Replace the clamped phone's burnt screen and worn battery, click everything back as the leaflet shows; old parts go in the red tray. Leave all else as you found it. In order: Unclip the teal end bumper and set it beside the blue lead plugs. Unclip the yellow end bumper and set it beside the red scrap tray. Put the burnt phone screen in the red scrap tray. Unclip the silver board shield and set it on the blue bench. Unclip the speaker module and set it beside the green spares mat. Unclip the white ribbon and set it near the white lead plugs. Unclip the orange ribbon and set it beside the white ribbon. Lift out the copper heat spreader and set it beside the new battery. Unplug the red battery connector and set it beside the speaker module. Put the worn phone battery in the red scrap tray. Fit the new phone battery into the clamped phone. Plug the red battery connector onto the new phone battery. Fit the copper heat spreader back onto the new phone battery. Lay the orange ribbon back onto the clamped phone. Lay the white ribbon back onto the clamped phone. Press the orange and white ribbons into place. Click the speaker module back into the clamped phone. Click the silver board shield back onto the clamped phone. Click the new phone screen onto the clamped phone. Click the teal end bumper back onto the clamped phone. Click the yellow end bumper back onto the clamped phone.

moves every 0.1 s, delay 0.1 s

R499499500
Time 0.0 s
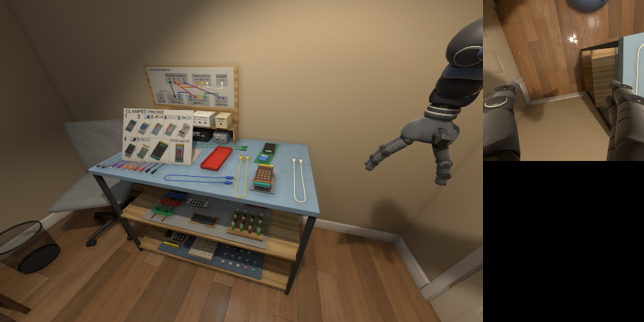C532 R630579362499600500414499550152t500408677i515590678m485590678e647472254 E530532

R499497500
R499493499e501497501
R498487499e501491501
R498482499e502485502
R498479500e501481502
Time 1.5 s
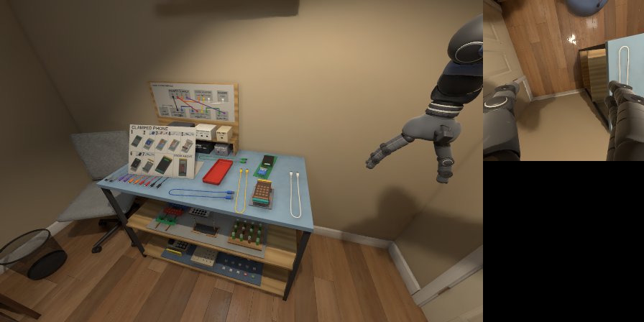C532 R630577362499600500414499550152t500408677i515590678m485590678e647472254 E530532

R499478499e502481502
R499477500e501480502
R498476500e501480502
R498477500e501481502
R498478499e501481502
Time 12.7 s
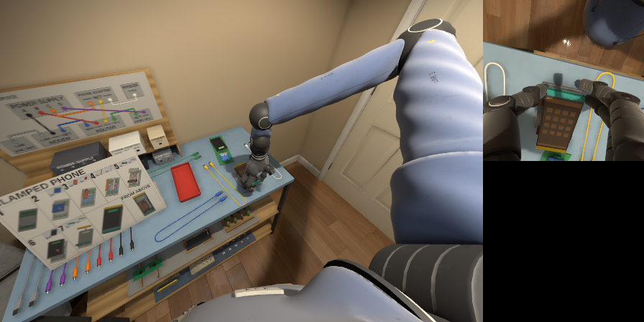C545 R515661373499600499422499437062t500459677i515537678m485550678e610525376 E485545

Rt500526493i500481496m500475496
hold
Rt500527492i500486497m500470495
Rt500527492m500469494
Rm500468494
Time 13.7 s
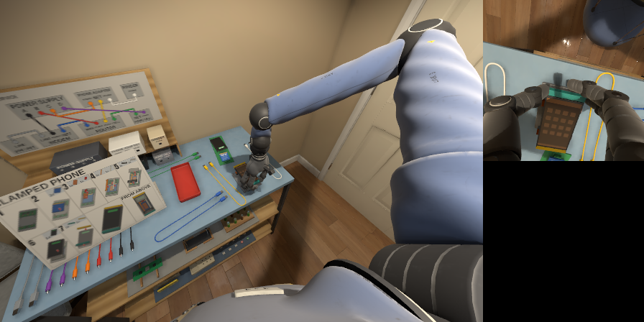C545 R515661373499600499422499437046t500464675i515515673m485550678e610525376 E485545

R499494499
R499493499
hold
R499499499
R500502499t500524493m500465493
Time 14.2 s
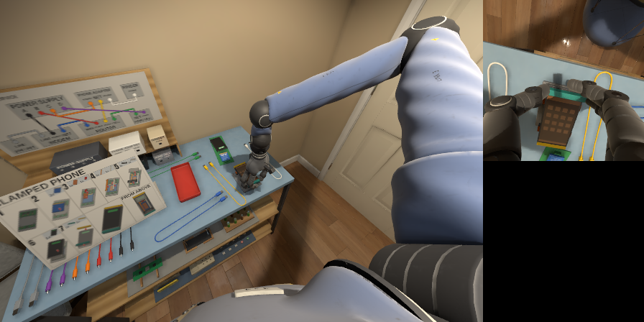C545 R515659373499600499422499437046t500465675i515515673m485551678e611524375 E485545

R500503499
R499502499
hold
hold
hold
Rt500512497m500482498
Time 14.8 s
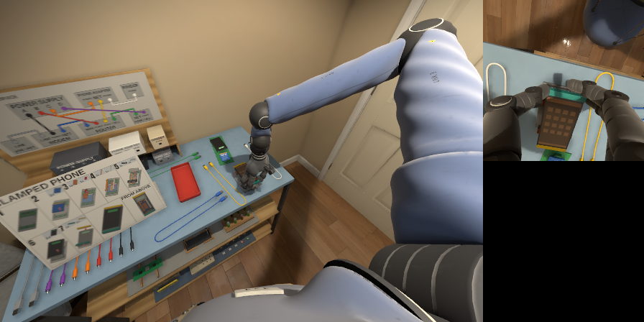C545 R515660373499600499422499437047t500464676i515515673m485552678e610525376 E485545

Rt500501500m500499500
Rt500499500i500502500m500501500
Rt500497500i500503500m500502500
Rt500496500i500505500m500503500
Rt500490500i500515502m500507500
Rt500484501i500528505m500510500
Rt500488501i500526504m500505500
Rt500495500i500518502m500500499
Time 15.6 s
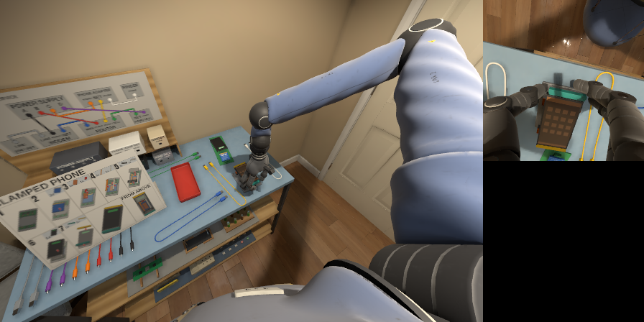C545 R515660373499600499422499437070t500453676i515531676m485560679e610525376 E485545

Rm500496500
Ri500504501m500494500
Rm500493500
R499498498m500493499
R498496496501500500500m500494500
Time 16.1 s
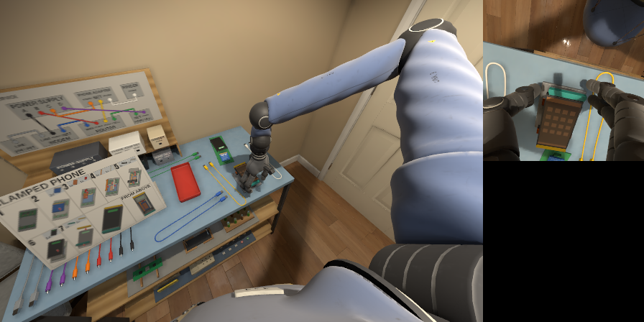C545 R515660373499600499422499437082t500448676i515550678m485556678e610525376 E485545

R498495496
hold
hold
R499499499
hold
hold
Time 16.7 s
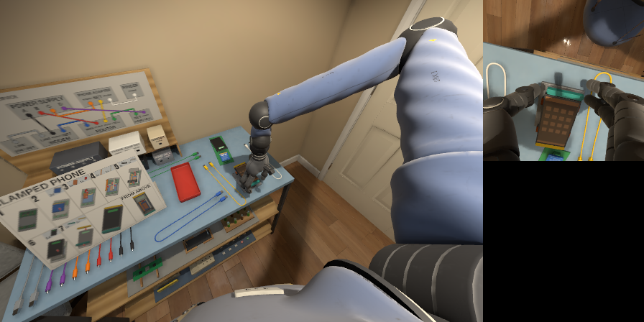C545 R515660372499600500422499437079t500448676i515550678m485550678e610524376 E485545

R499499498t500509501i500492500m500492500
Rt500512501i500488500m500488500
R499498498t500512501i500488500m500488500
Rt500501500i500499500m500499500
Rt500503499i500501499m500497499
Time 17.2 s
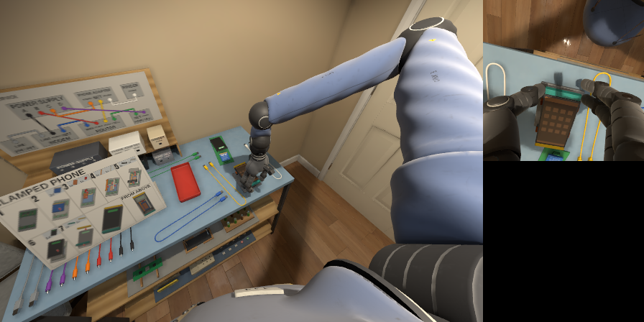C545 R515659372499600500422499437063t500456678i515539679m485545679e610524376 E485545

Rt500506498i500500499m500494499
R499499499i500497499m500493499
Rt500508499i500496500m500492499
R499496498i500497500m500491499
R499492498
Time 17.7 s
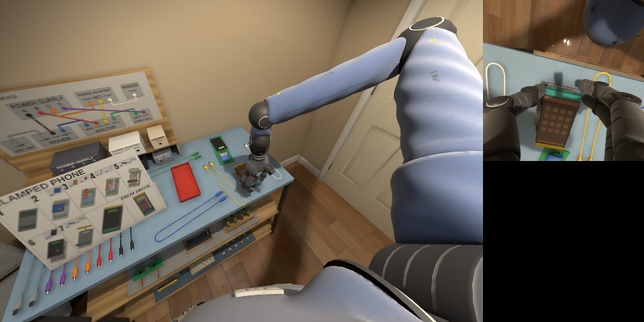C545 R515659372499600500422499437062t500457677i515538678m485545678e610524376 E485545

R499487498e503491496
R499485499
R499489499
hold
hold
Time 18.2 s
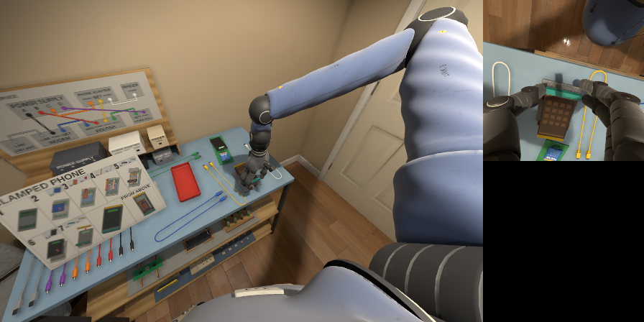C545 R514654372499600500423499437061t500457677i515537678m485545678e611520374 E485545

hold
R494495495t500505499m500493499
R487491490i500501500
R474493482t500504499
R463497475i500502500m500494499e460497515
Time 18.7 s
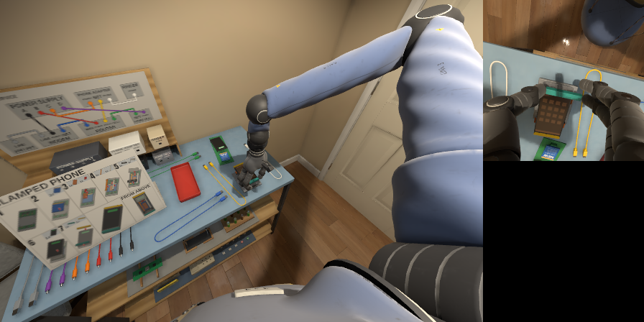C545 R511652370499600500422499437062t500457677i515537678m485545678e608519375 E485545

R455499470e451498518
R454498468t500504500e448498516
R455499468t500503500e448500514
R455500468e446501512
R456506469e447507512
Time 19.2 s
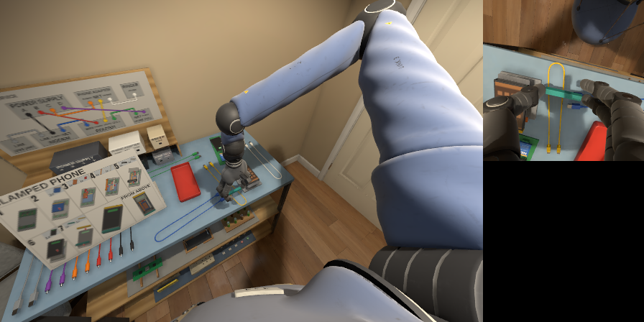C545 R489652355500600500422500437063t500456677i515539678m485545678e582517384 E485545

R459513471e447513510
R468525478
R478534485
R490531491
R497522496
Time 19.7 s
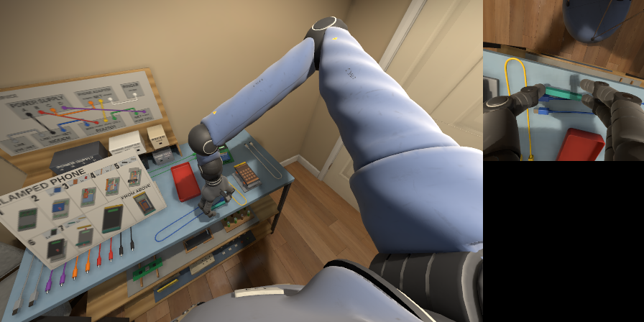C545 R473664344501600500422500437063t500456677i515539678m485545678e555525390 E485545

R499514499
R499511498
R499505499
R500501499
R500500499
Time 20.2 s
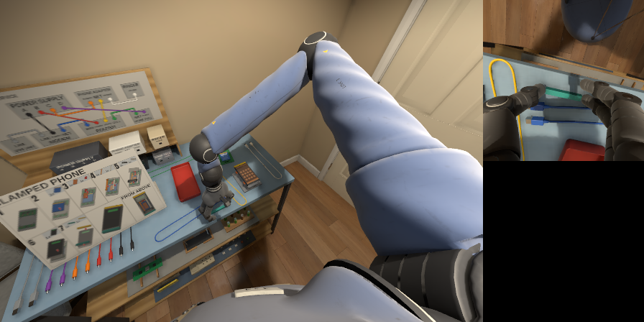C545 R472670344500600500422500437063t500456677i515539678m485545678e553533391 E485545

hold
Rt500503500m500496500
Rt500501500m500499500
R500499499t500499500i500501500m500501500
Rt500498500i500502500m500502500
Rt500496500i500504500m500503500
R499499499t500495500i500505500m500504500
Rt500489500i500515500m500513500
Rt500490500i500514500m500513500
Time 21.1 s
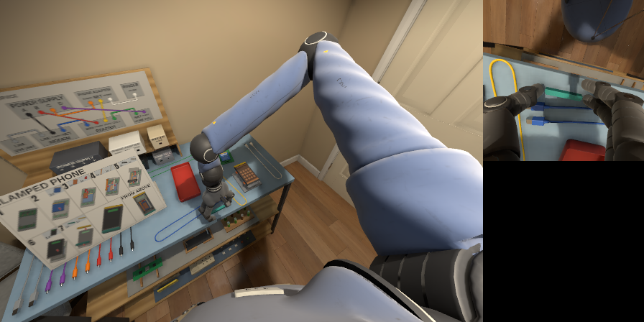C545 R472670344500600500422500437070t500452677i515542678m485548678e553533391 E485545

Ri500511500
Rm500503500
Rm500497500
hold
R500498499
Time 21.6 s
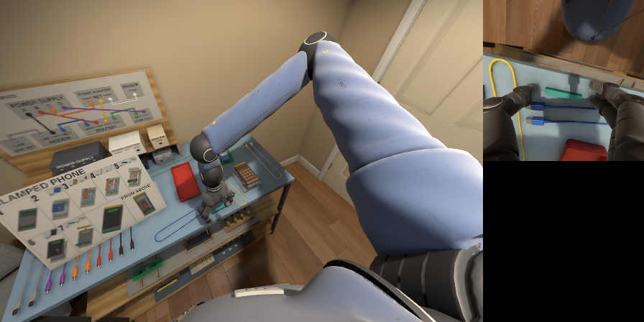C545 R472670344500600500422500437092t500442677i515556678m485559678e553533391 E485545

R500491499e505492499
R500483500e505485497
R500471504e513477496
R503463510e521473494
R509463525500503500500e534474492
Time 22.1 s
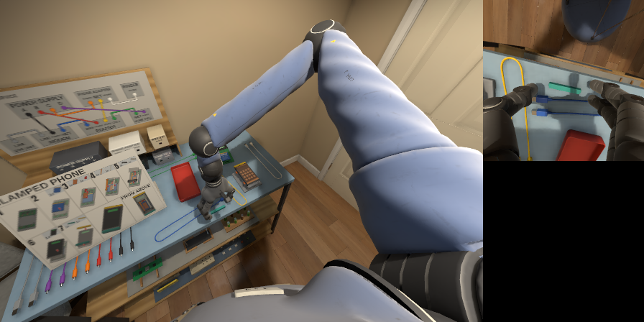C545 R473662345499600500423500437092t500442677i515556678m485557678e555527390 E485545

R514472538499507500500e542481492
R517484548499509500500e544492493
R518493552500509500500e538499494
R519499552500508499500e533503495
R519499552501508499500e531504496
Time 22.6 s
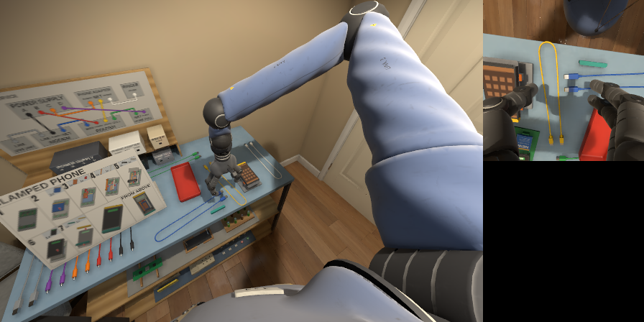C545 R481652367499600499415499447092t500442677i515556678m485557678e574518386 E485545

R519498552501508500500e528504495
R519498552501509500500e524503495
R519499552501509500500e520504496
R518500551501508500500
R516505545501507500500
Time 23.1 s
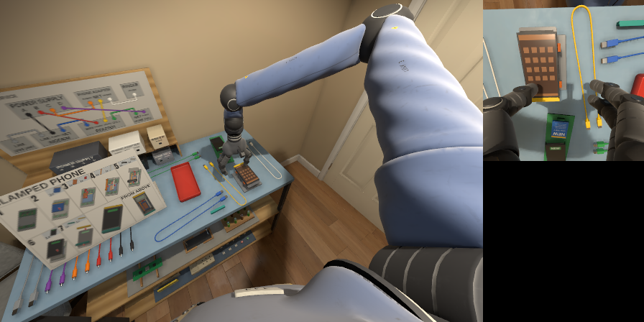C545 R491652395499600499408498460092t500442677i515556678m485557678e587519383 E485545

R513511535501506499500
R507514520
R502514507501501500500
R500512499e499508502
R500510498
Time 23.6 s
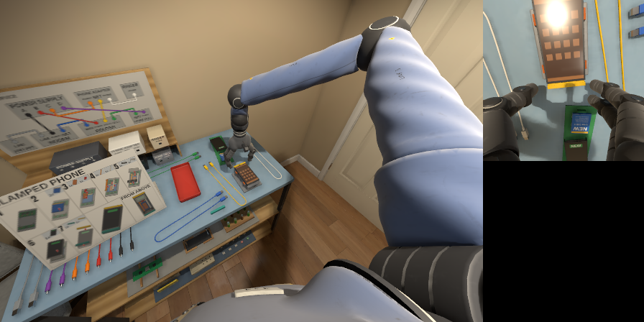C545 R496659408499600499406499467092t500442677i515556678m485557678e590524383 E485545

R499505498
hold
hold
Rt500503500i500495500m500496500
Rt500511500i500487500m500488500
Rm500488500
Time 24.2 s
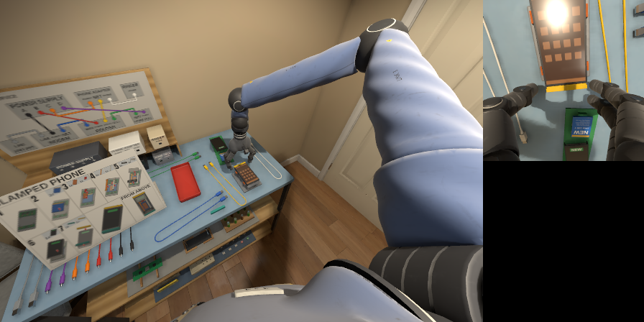C545 R496661408499600499406499467088t500444677i515554678m485555678e590526384 E485545

Rt500511500i500488500m500488500
Rt500512500i500501500m500488500
Rt500512500m500488500
Rt500501499i500496500m500499500
Rt500509497i500485498m500496498
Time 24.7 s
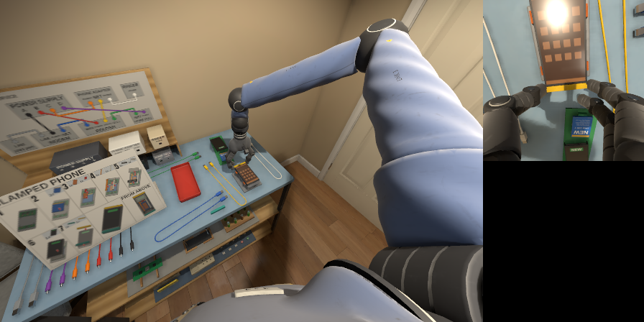C545 R496661408499600499406499467061t500460677i515550678m485536678e590526384 E485545

Rt500519494i500476496m500489496
Rt500525493i500474496m500484496
Ri500474496
Rt500527492i500469494m500489498
Rt500527492i500467494
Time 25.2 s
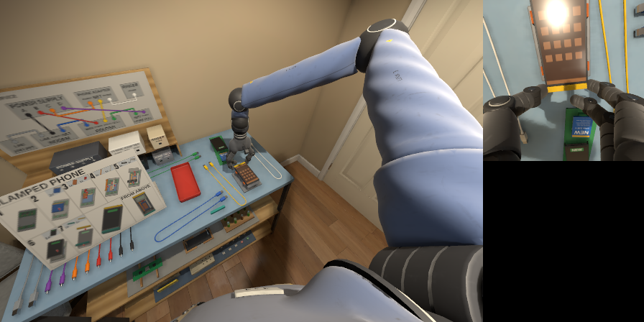C545 R496661408499600499406499467051t500462676i515549678m485522674e590526384 E485545

hold
hold
hold
R498497499
R498495499
R498494498
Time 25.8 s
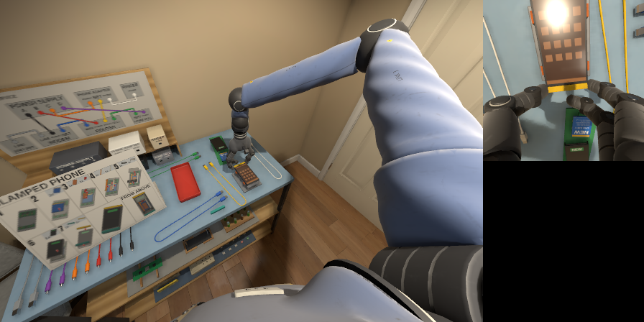C545 R496661408499600499406499467047t500463676i515549678m485516673e590526384 E485545

R498494498
R499494499
R499497499t500524493i500464493
R499500499
R499503499
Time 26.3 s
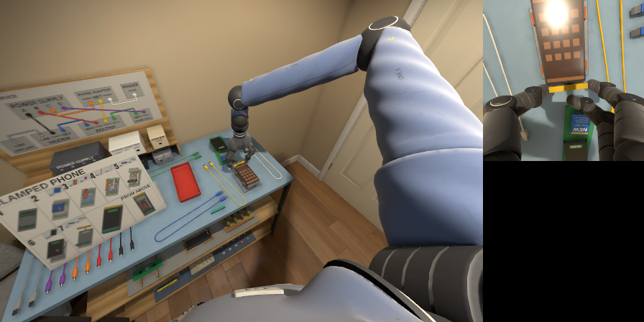C545 R496659408499600499406499467047t500464676i515551679m485516673e590524383 E485545

R500503499
hold
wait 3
R499499499t500518495i500472495
Rt500506499i500490500
Rt500499500i500501500m500501500
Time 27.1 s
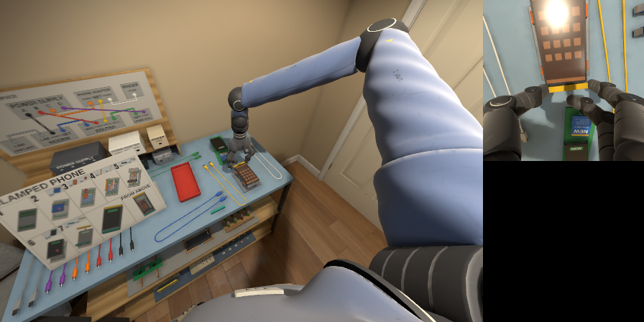C545 R496660408499600499406499467047t500464676i515551679m485516673e590525384 E485545

Rt500498500i500502500m500502500
Rt500497500i500503500m500504501
Rt500496500i500503500m500505501
Rt500486500i500511499m500524503
Ri500508500m500528504
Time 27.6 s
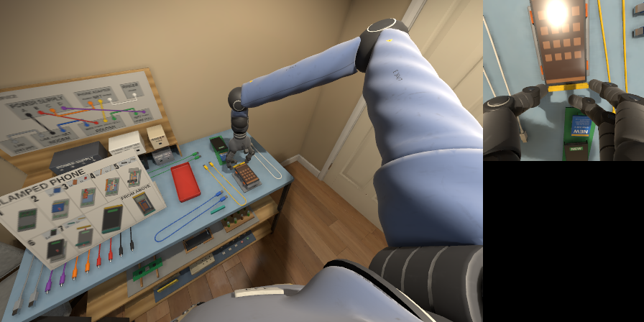C545 R496660408499600499406499467057t500459676i515555679m485521674e590525384 E485545

Rt500492500i500503499m500523503
Ri500497500m500512502
Ri500494500m500506501
Ri500494500m500503500
Ri500493500
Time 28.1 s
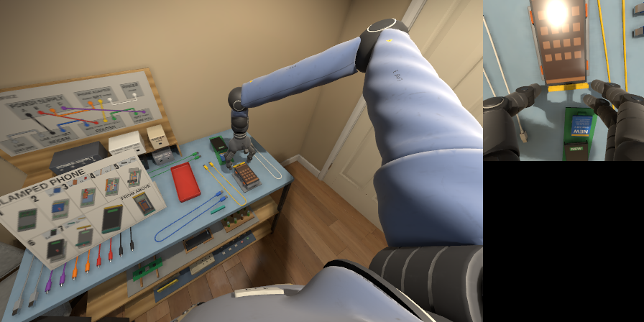C545 R496660408499600499406499467082t500449676i515558678m485549678e590526384 E485545

R498497498i500494500
R496495498501500499500
R496495498
hold
hold
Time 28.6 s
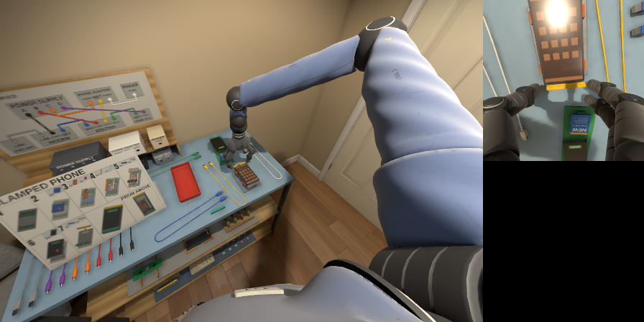C545 R495659408500600500406500467079t500449676i515551678m485550678e589525384 E485545

hold
R499499500t500509501i500492500m500492500
R498499500t500512501i500488500m500488500
R497498500500501500500t500512500i500488500m500488500
R498498499t500501500i500499500m500494500
Rt500502499i500497499m500501500
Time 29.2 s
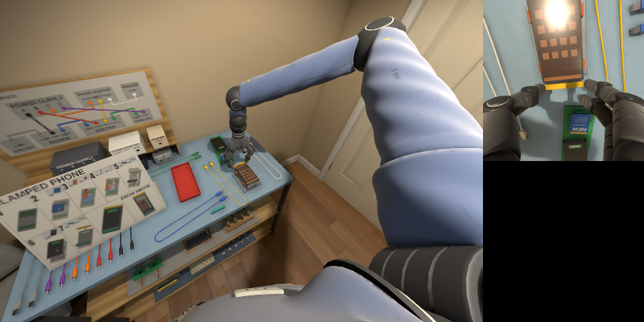C545 R495659408500600500405500467063t500456677i515545679m485539678e588525384 E485545

Rt500506499i500494499m500501500
Rt500507499i500493499m500500499
Rt500508499i500492499m500497499
R499495499i500491499
R499491499t500508499
R500487499
R500486499
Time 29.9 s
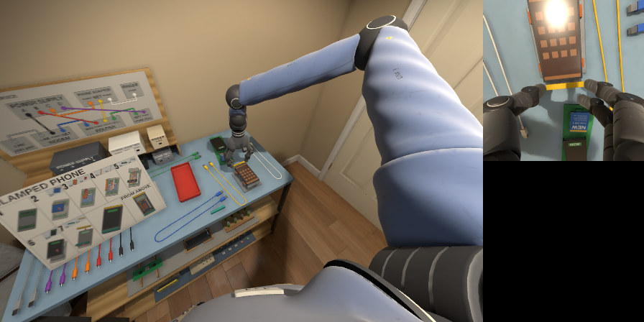C545 R495657408499600500405500467061t500458677i515546678m485537677e588524384 E485545

R500489499
R499495498
Re498499500
hold
hold
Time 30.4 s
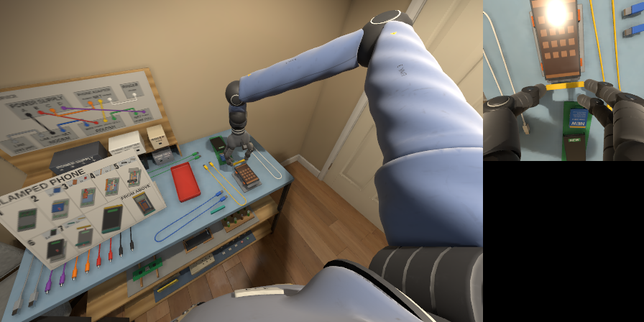C545 R495654408500600500405500468061t500458677i515546678m485537677e589522383 E485545

hold
hold
R497494498500497500500t500506499i500492499
R492491496500493500500t500505499i500493499m500501500
R483492491500485500500
R476496487500477499500t500504499
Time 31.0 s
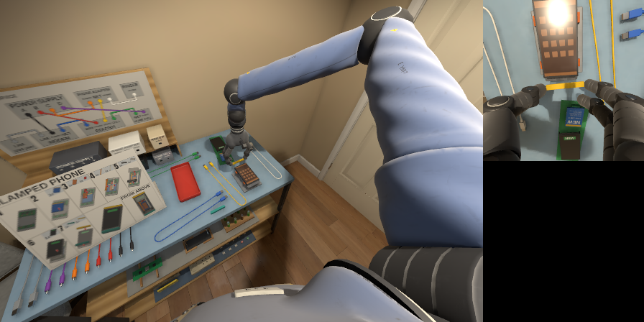C545 R492652407499600500408499461061t500458677i515546678m485537677e588520383 E485545

R471498485500472499500i500493499e472493505
R469499485500470500500m500501500e470492504
R469498484500470500500m500501501
R469498484500470500500
R468498484499470500500t500504500i500494500
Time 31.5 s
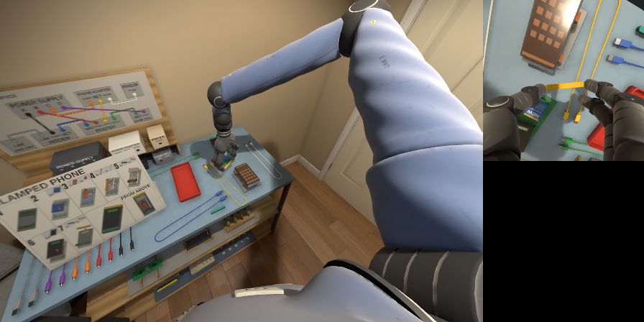C545 R478652400500600500439500421062t500457677i515546678m485539678e574516385 E485545

R468499484499470500500e469495502
R469499484500470500500e469494501
R469499483500469500500e469493500
R471501484500469501500t500504499e470495499
R473503486500470501500
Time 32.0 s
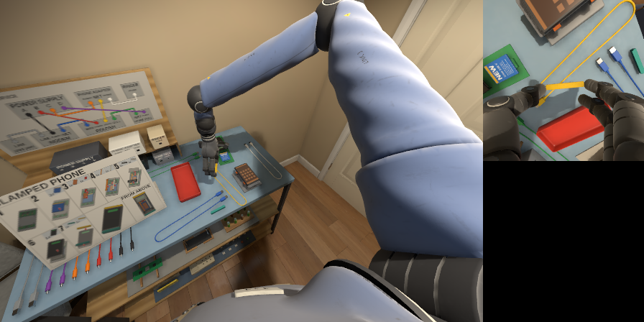C545 R462652392500600499491499400063t500457677i515546679m485539678e557512386 E485545

R477507488500470500500
R479511489500472500500
R481523490500482500500
R483532491
R490531494e483523505
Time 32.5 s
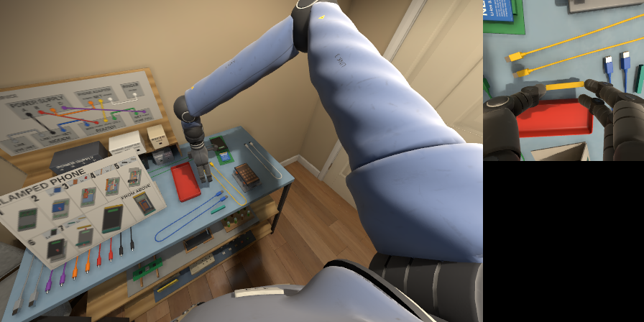C545 R451660387501600499534499406063t500457677i515546679m485539678e542513386 E485545

R496521497501500501500
R500513498
R500510498
R499505499
hold
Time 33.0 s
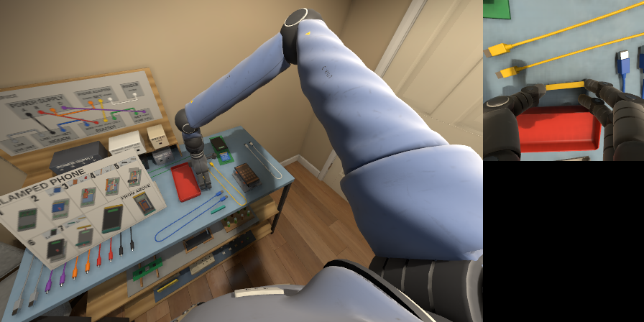C545 R449670386500600499534499406063t500457677i515546678m485539678e538521388 E485545

hold
hold
R499500499500500500500t500502500i500497500
R499499499t500499500i500499500
Rt500498500i500501500m500502500
Rt500497500i500503500m500503500
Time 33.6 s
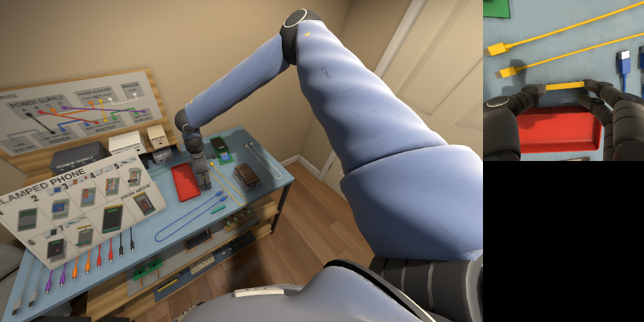C545 R449670386500600499534499406064t500456677i515547679m485539678e537521388 E485545

Rt500496500i500504500m500505500
Rt500492500i500509500m500511500
Rt500489500i500514500m500514500
Ri500514499
Ri500511499
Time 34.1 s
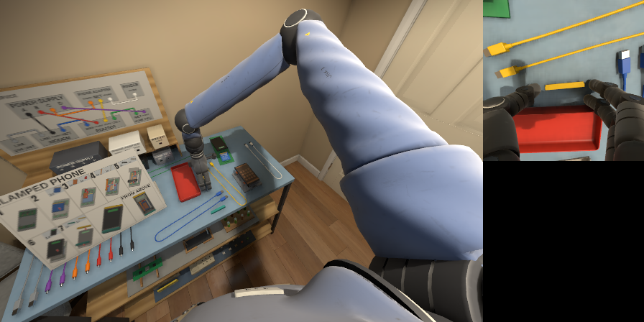C545 R449670386500600499534499406086t500446677i515558679m485552678e537521388 E485545

Ri500501500
Ri500494500
Ri500492500
R500495499i500494500
R500489499
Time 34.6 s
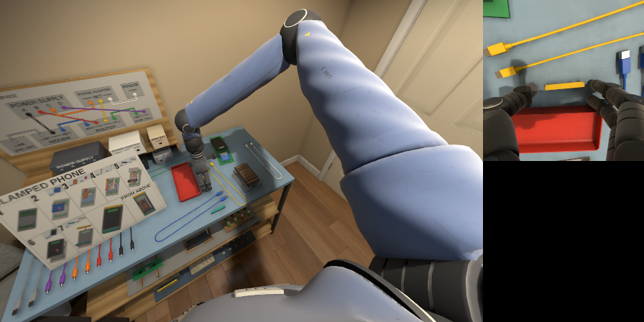C545 R449670386500600499534499406090t500443677i515557678m485555678e537521388 E485545

R502478499
R505467499
R512464501500505500500e518477495
R521469501500514499500
R528477501500523499500
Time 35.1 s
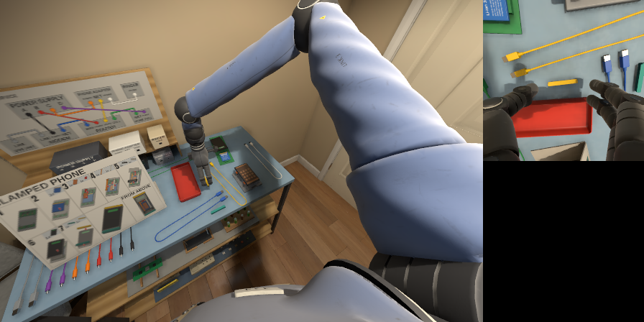C545 R453657387500600500529500404090t500443677i515556678m485555678e543513386 E485545

R534486501500528500500
R538493503500530500500
R541497503500531500500e542506499
R542499502500531499500e542505498
R542499502500531499500e543507497
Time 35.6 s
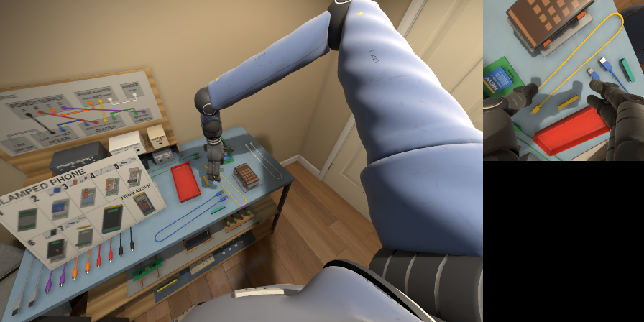C545 R472652388499600500478500403090t500443677i515556678m485555678e563512385 E485545

R542499501500531500500e544509496
R543499502500531500500e545509494
R543499502500531499500e544506492
R543499502500531499500e543509491
R536503502500527500500e538509491
